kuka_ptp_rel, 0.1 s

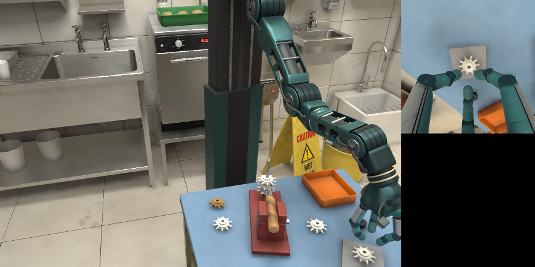R joints 5 45 55 12 -61 162, 678 -37 956, 0 0 -100, -98 -18 0, 28, tips 0 -23 153, 19 11 153, -19 11 152. Torso joints 758. Base. Camera 1061 -639 1591, -80 33 -50, 39 92 -2

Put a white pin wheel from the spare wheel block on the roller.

PTP_REL {A1 0.00, A2 -0.11, A3 -0.37, A4 0.05, A5 0.48, A6 -0.11}
GRIP(28.3)
SET_torso({t1 2.8})
